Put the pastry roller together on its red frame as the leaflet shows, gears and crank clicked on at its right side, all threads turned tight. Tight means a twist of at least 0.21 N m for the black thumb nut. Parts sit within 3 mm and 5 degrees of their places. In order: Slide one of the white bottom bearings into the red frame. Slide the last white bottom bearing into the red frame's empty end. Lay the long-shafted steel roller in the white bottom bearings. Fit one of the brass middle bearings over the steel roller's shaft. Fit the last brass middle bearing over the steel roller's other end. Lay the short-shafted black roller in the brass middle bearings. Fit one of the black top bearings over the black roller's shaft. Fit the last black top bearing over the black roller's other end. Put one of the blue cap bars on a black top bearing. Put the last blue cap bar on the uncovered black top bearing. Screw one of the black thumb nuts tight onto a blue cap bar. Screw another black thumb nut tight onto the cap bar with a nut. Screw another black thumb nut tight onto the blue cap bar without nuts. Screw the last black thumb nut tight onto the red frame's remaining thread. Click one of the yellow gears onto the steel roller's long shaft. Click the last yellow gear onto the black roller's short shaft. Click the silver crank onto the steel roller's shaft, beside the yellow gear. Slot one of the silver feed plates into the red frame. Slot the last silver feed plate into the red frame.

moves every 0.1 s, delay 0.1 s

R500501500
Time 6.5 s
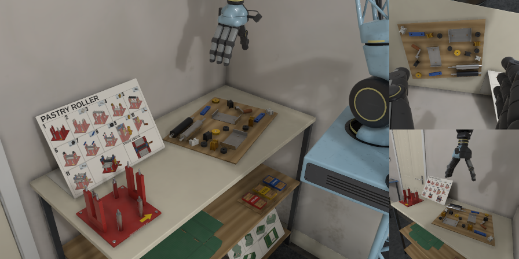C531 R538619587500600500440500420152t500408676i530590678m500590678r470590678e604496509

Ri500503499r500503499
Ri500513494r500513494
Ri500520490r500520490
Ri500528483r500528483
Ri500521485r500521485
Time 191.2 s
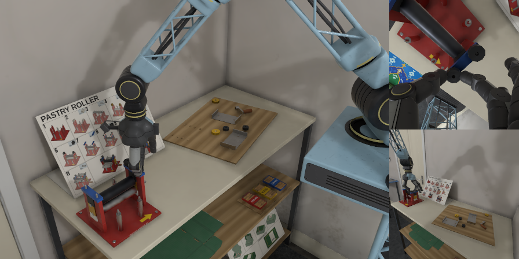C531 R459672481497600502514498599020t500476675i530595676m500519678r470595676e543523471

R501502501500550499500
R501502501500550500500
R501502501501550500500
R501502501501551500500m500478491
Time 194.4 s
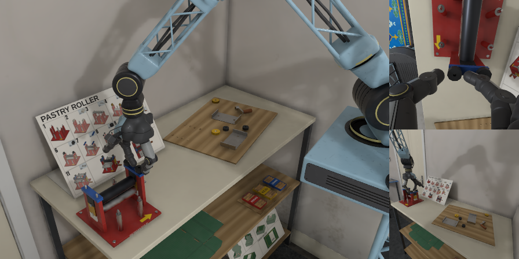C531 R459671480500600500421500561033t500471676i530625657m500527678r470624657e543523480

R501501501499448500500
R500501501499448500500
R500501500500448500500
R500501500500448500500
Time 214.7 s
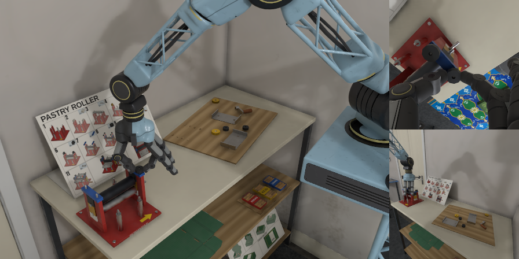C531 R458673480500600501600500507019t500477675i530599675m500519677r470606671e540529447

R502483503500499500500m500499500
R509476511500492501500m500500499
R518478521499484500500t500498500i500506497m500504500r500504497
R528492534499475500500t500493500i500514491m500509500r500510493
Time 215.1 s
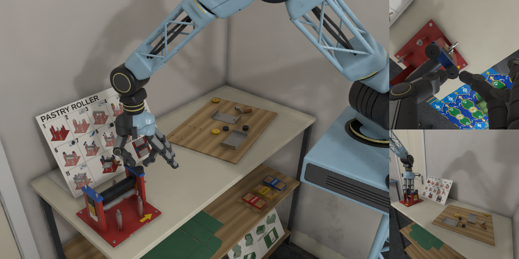C531 R460667482500600501599500512019t500476675i530599675m500519678r470606671e544525448

R535506543500467500500t500493501i500514491m500509501r500511492
R539514547500464500500i500513491r500511492
R539514547500463500500i500513490r500508493
R538514546500464499500i500510492r500507494
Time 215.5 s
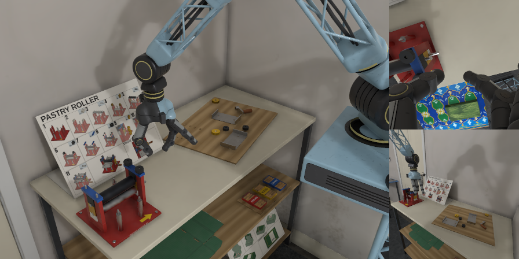C531 R474667499499600500585501553034t500470675i530614666m500528678r470617664e549517463

R537514544500466499500i500507494
R535513542500467500500
R535512541500468500500r500503497
R534512540500469500500i500501499
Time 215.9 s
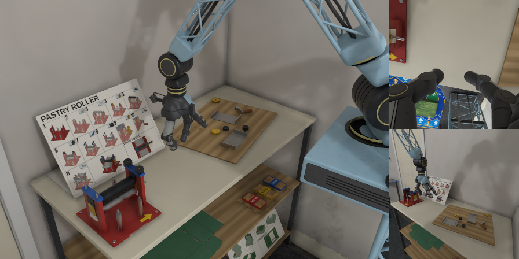C531 R489672517499600500548500588036t500469676i530624658m500528678r470623659e553514481

R532512539500470500500r500502498
R531512539500470500500
R532512539500470499500r500504496
R532512539500471499500
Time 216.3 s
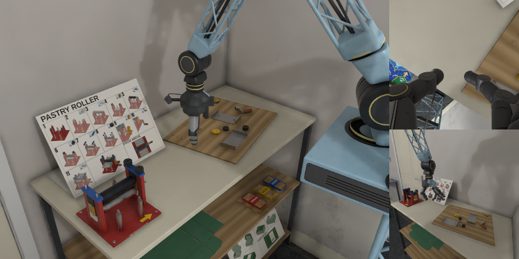C531 R503677534499600500505500600036t500469676i530625657m500528678r470622659e558513498

R531512538500471500500
R531511538500471500500
R532511538500470500500r500503497
R531512538500470500500
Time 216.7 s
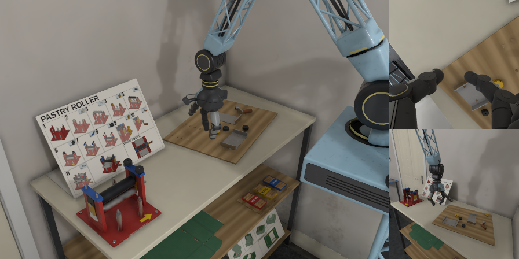C531 R517682550500600500463500593036t500469676i530625657m500528678r470622659e564514514

R532512539500471500500r500503497
R532512539500471500500r500505496
R532512539500470500500r500503497
R532512540500470500500r500503497
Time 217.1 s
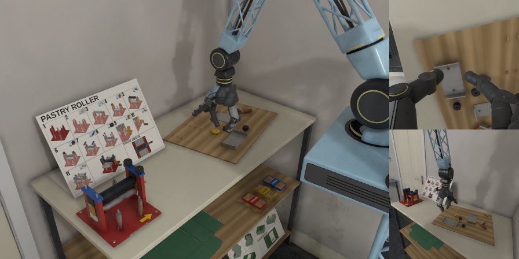C531 R530686566500600500427500568036t500469676i530625657m500528678r470622660e573517530

R533513540500469500500r500501499
R534513542500468500500
R534513542500468500500
R531512538500472500500
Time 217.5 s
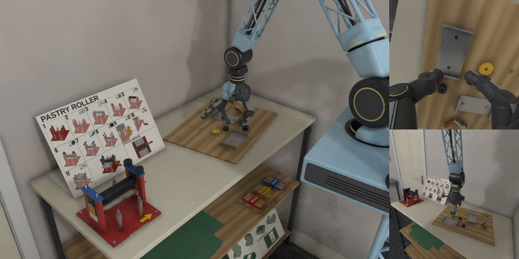C531 R545691583500600500404501528036t500469676i530625657m500528678r470625657e585521546

R525510531500476501500
R518507522500483501500
R512504514501489500500
R505503506
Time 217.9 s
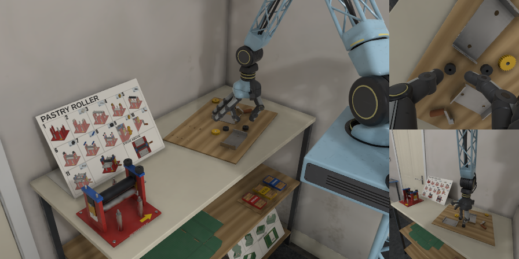C531 R556695596500600499400500493036t500469676i530625657m500528678r470625657e598526558

hold
R500501500500500500500
hold
hold
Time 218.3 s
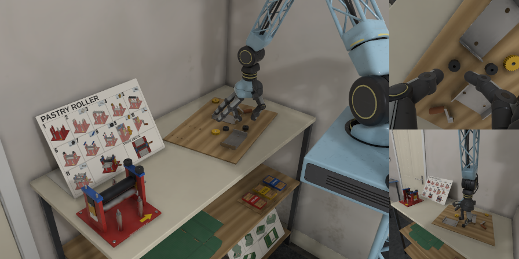C531 R557696598500600500401500488036t500469676i530625657m500528678r470625657e599527559

hold
hold
R500501499
R499501499
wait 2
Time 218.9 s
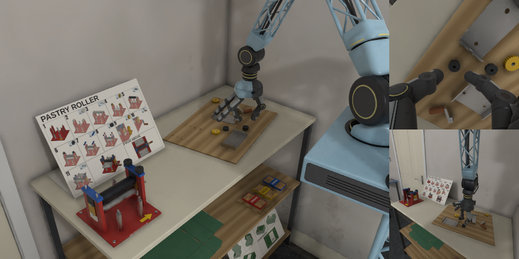C531 R557696598500600500401500488036t500469676i530625657m500528678r470625657e599527559

hold
R500508500
R500515500
R500519500
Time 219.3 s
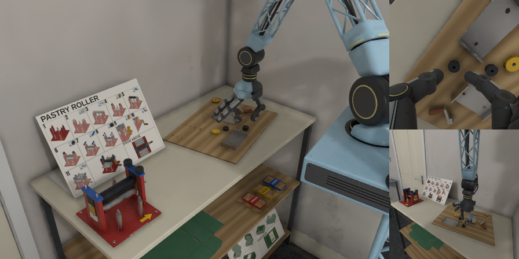C531 R557697598500600500401500488036t500469676i530625657m500528678r470625657e598527559

R500519500
R501517500501499500500
R500514500t500502500m500498500
R500509500t500505500m500494500
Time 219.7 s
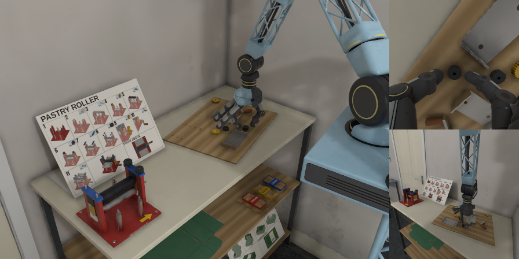C531 R557705598500600500401500488036t500469676i530625657m500528678r470625657e595532562

R500504500
R500502500t500505500m500494500
R500502500t500505500m500494500
R500502500t500505500m500494500
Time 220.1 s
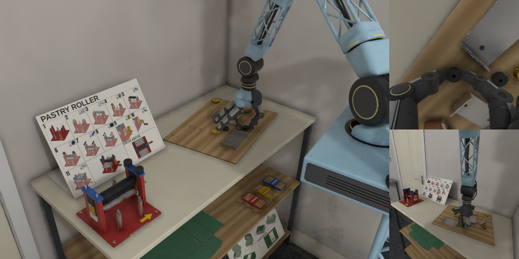C531 R557706598500600500401500488025t500474676i530625657m500522678r470625657e593533563

R500502500t500503499i500499500m500494498r500499501
Rt500511496i500495504m500481492r500495505
Rt500519492i500493506m500469485r500493506
Rt500522490i500492506m500467483r500493506
R500500500t500522491i500492506m500467484r500492506
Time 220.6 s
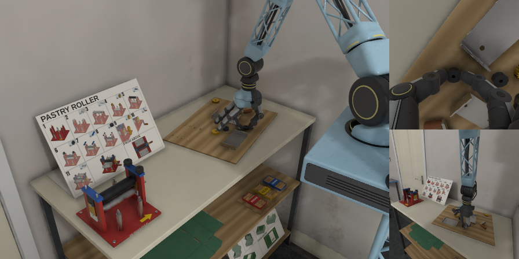C531 R557706598500600501401500488020t500476675i530621660m500520678r470621660e593534563

R500492500i500492506r500492506
R500482500i500492505r500492506
R501478500i500492505r500492505
R501482499i500492505r500493505
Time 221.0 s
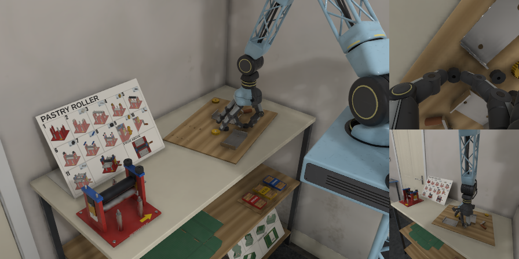C531 R557703598500600501401500488019t500477675i530611668m500520678r470612667e595531561

R500491499i500492505r500495503
Ri500492504r500496502
R500501500i500492504r500499500
Ri500494503r500498501
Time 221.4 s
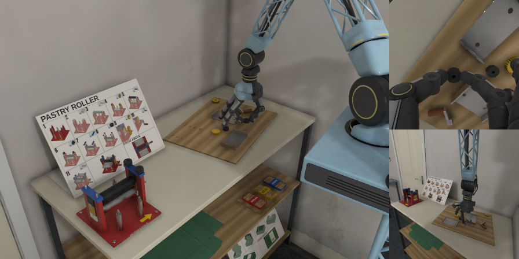C531 R557698597500600501401500488019t500477675i530601673m500520678r470604672e597528559

R499500499i500496502r500496502
R494499494500496500500
R487497486500491500500
R477494476500484500500m500466483r500497501e496493492
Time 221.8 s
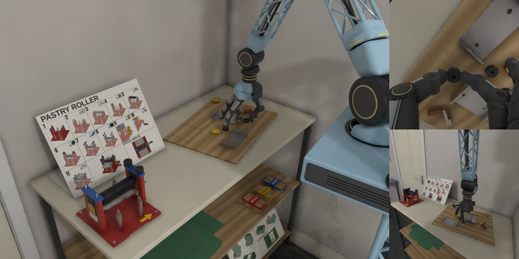C531 R556697597500600500401500486019t500477675i530595676m500520678r470601674e597527559

R468490468500478500500e493491489
R461488461500473500500r500497501e489490485
R457487455499470500500r500497501e487491483
R454487452499468500500e486493484
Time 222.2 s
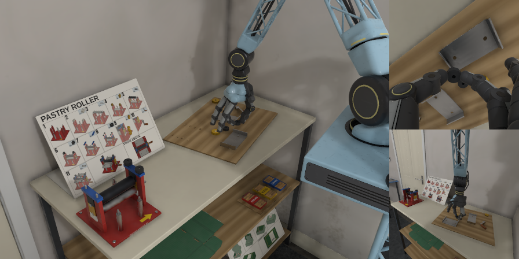C531 R544693584500600501410500457019t500477675i530595676m500520678r470597675e593524554

R454486452499468500500
R454486452499468500500
R454486453499468500500
R454486453499468500500
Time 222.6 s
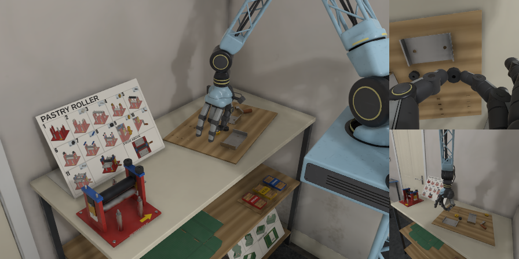C531 R524687564501600500439500421019t500477675i530595676m500520678r470595676e586522548

R454486453499468500500
R454487452499468501500
R454486452499468501500
R455486452499468500500
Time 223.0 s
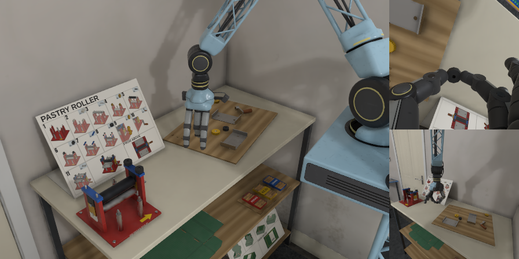C531 R504681545501600499482500402019t500477675i530595676m500520678r470595676e578524544

R454486453500468500500
R453487453500468500500
R454487452500468500500e474516496
R454486452499468500500
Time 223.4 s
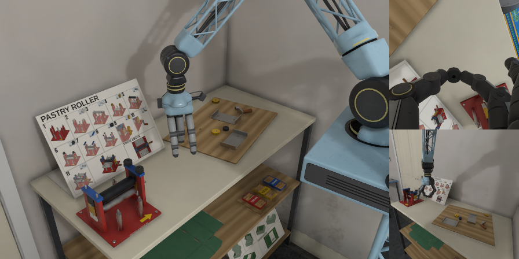C531 R485674525502600500529499404019t500477675i530595676m500520678r470595676e567528541

R454486453499468500500
R454486452500468500500
R454487452500468500500
R454486452500468501500
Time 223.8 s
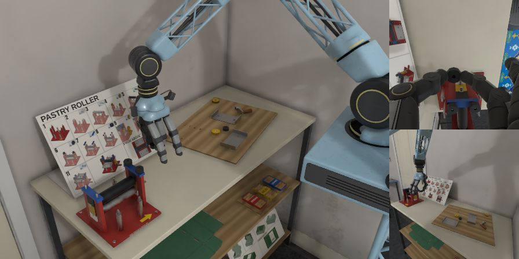C531 R465668505503600500570498428019t500477675i530595676m500520678r470595676e554537538

R454487453500469501500
R454486452500468501500
R454488452500468500500e464528475
R454494453500468500500e463532472
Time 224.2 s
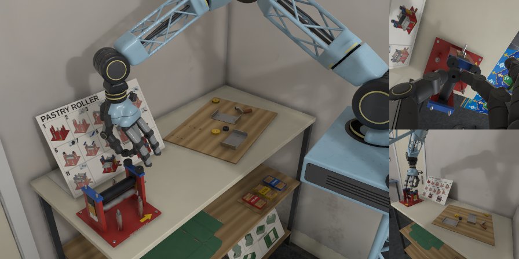C531 R445662485503600501595498468019t500477675i530595676m500520678r470595676e539547530

R455501454500469501500e464534468
R461510459500473501500
R470515467500479501500
R482519482501487502500
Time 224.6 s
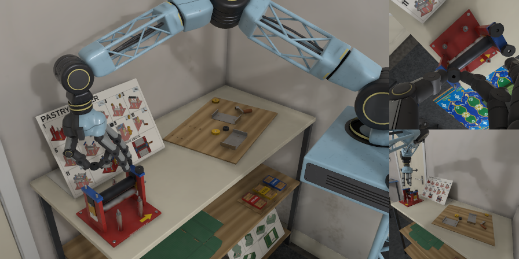C531 R427661466503600502599497512019t500477675i530595676m500520678r470595676e523562517

R492518493
R499512500500499501500
hold
hold
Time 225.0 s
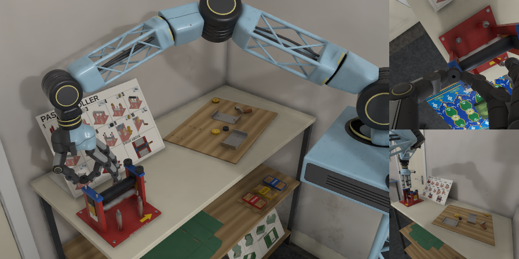C531 R422667461502600503597497524019t500477675i530595676m500520678r470595676e519568512

R500500500
R500501500500500501500
R500505500
R501508500
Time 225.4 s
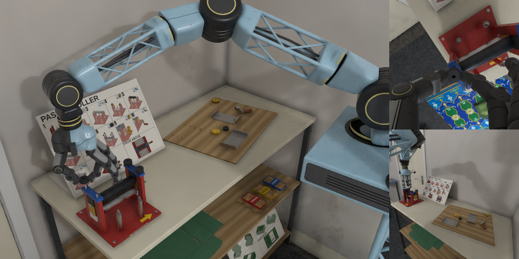C531 R422668461501600503597498524019t500477675i530595676m500520678r470595676e519568512

R501509500
R500508500
R500508500
R500507500
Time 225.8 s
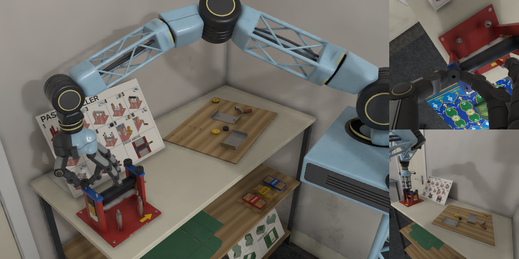C531 R422671461501600503597498524019t500477675i530595676m500520678r470595676e518569512

R500505500
hold
hold
R500501500500508500500t500520492m500467484
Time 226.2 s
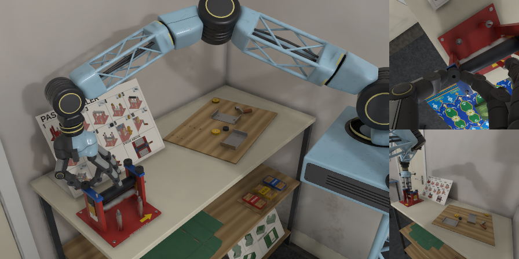C531 R422672461501600503597498524019t500477675i530595676m500520678r470595676e518570512

R500501500500518500500t500519493m500469486
R500501500500530500500t500518493m500470486e500496495
R500501500500539500500m500471487
R500501500500544500500t500517494m500472488
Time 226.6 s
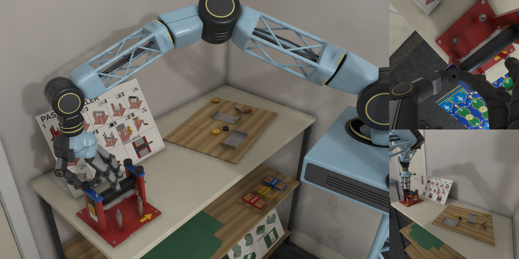C531 R422672461502600503600498500019t500477675i530595676m500520678r470595676e518569511

R500501500500545500500
R500501500500546500500m500473488e500492492
R500501500500546499500t500517494
R500501500500546499500
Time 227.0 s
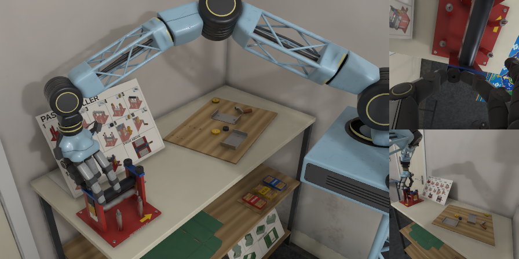C531 R422672461503600501579498439020t500477675i530595676m500520678r470595676e518566507

R501501500500546500500
R501501500500546500500
R501501500500546500500e503490493
R501501500500546500500
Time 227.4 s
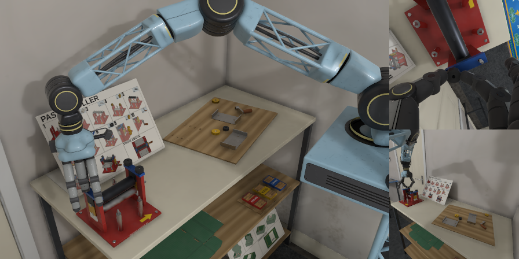C531 R422672461503600499524498403020t500477675i530595676m500520678r470595676e519562503

R501501500500546500500
R501501500500546500500
R501502500500546499500
R501501500500546499500
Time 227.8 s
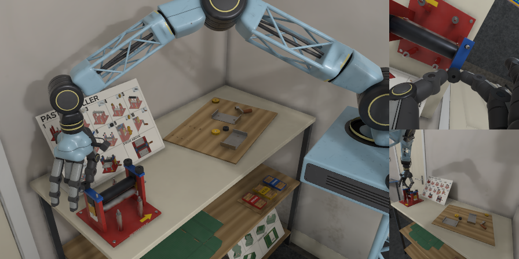C531 R422672461502600497457498410020t500477675i530595676m500520678r470595676e520557499

R501501500500546500500
R502502500500546500500e504487488
R501501500500546500500
R501502500500546500500
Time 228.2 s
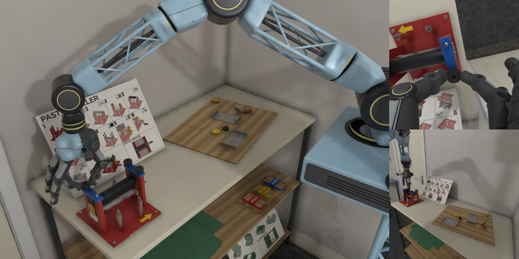C531 R422672461500600496410498456020t500477675i530595676m500520678r470595676e521553494

R502502499500546500500
R501502499500546500500
R501502500500546500500
R501502500500546500500e503493481
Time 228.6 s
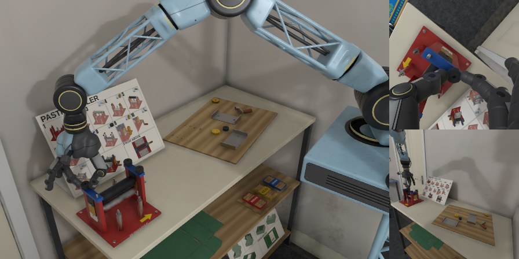C531 R422672461497600497402498522020t500477675i530595676m500520678r470595676e523548486

R501502499501547500500
R501502499501547499500
R501502499500548499500
R501502500500548500500
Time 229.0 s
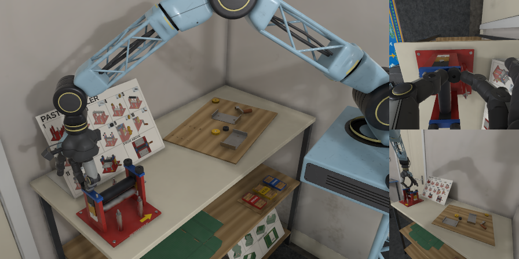C531 R422672461496600500438498579020t500477675i530595676m500520678r470595676e523546477

R501502500501548500500
R501502500501548500500e501499479
R501502500500548500500
R501502500500548500500
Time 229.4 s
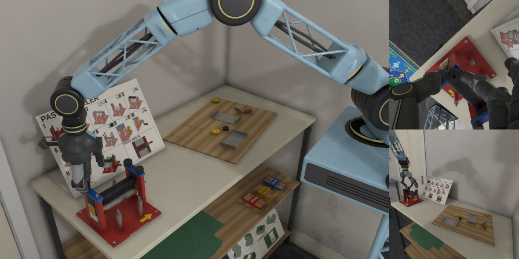C531 R422672461497600502504498600020t500477675i530595676m500520678r470595676e524546467

R501502500501548500500
R501502500501548499500
R501502500500548499500
R501503500500548500500
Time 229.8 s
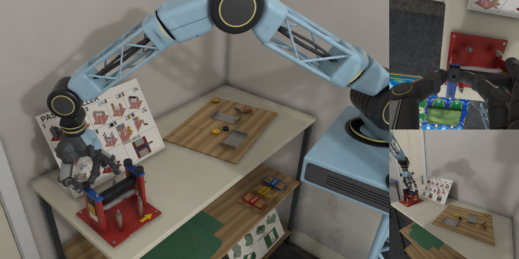C531 R422672461499600503568498573020t500477675i530595676m500520678r470595676e524547459

R501502501501546500500
R501502501501542499500t500514495m500478491
R501503501500532499500t500506498m500490497e500507483
R502503501500521500500t500499500m500500501e501509474
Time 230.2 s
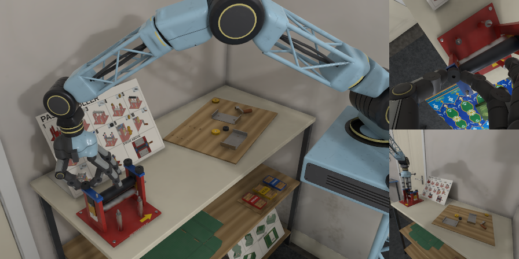C531 R422672461501600503599498516020t500477675i530595676m500520678r470595676e523550451

R501503501501511500500m500501500e502508476
hold
Rt500500499m500501500
R501502501t500498500m500502500
